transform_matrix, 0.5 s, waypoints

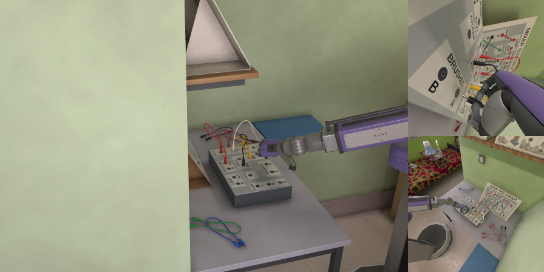R 344 -557 904, -51 -61 -60, 76 -65 0, 0, tips 18 38 104, 19 56 103, 7 33 70, -8 29 65, -17 31 57. Base. Camera 1617 687 1928, -53 -71 -47, -80 60 0
matrix: 0.391 0.764 -0.514 0.344 0.458 -0.646 -0.611 -0.557 -0.798 0.003 -0.602 0.904; gripper: 0.000; thumb: 0.018 0.038 0.104; index: 0.019 0.056 0.103; middle: 0.007 0.033 0.070; ring: -0.008 0.029 0.065; little: -0.017 0.031 0.057
base: 0.000 0.000 0.000

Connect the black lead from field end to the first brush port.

matrix: 0.392 0.763 -0.513 0.345 0.460 -0.646 -0.609 -0.558 -0.797 0.003 -0.604 0.898; thumb: 0.020 0.056 0.089; index: 0.023 0.042 0.094; ring: -0.008 0.029 0.063; little: -0.016 0.030 0.058
